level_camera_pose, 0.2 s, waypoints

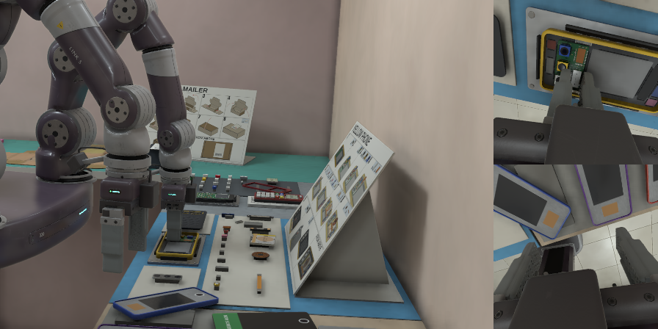R -168 333 964, 0 100 0, -18 0 -98, 94. L -139 432 1402, 0 99 10, -2 10 -99, 14. Base. Camera 455, 1 19 98, 100 -5 0
R458583491500600500482500402094 L465608600500599510498510401014 B500500500

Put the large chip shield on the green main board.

L466608600
